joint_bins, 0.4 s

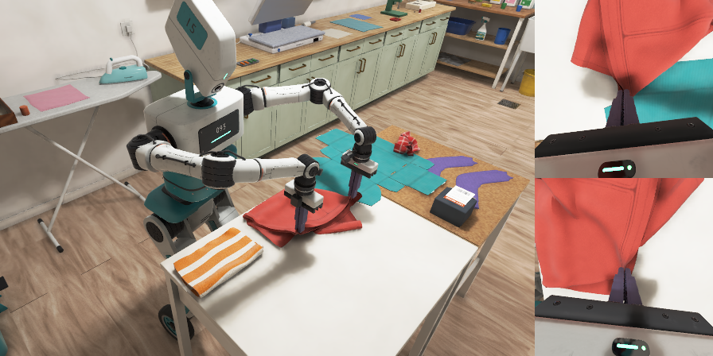R joints 103 4 -110 78 -73 74 -10, 473 24 202, 0 0 -100, 98 -18 0, 3. L joints 101 45 -111 79 100 -80 -69, 540 312 203, -1 0 -100, -99 17 1, 3. Torso joints 324. Base. Camera 903 -832 1099, -45 67 -59, 82 58 3

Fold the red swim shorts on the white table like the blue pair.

145 136 137 143 135 139 134 5 146 137 131 147 132 116 137 6 128 128 128 128
